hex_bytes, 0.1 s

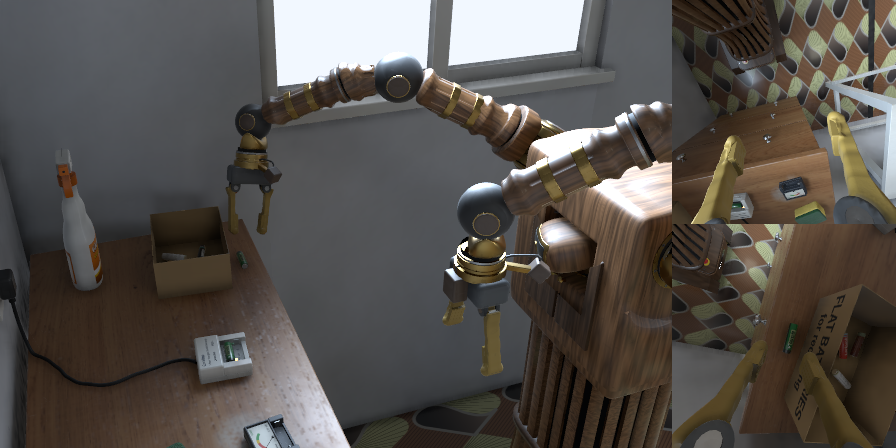R -181 756 1281, -8 93 -36, -92 -21 -34, 42. L 188 668 812, 0 100 0, 33 0 -94, 100. Camera 824, 0 51 86, 100 0 0

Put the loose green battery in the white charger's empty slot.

7F78188567F181581BB6A800800800800800800000
